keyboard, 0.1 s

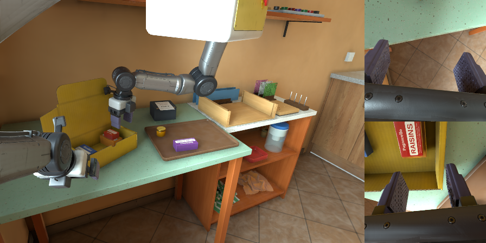R -213 370 772, -10 99 5, 46 0 89, 56. L -250 363 444, -8 76 64, 99 0 12, 94. Base. Camera 485, 3 42 91, 100 -6 0

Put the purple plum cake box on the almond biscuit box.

R> d27 f3 w1 q5 z14
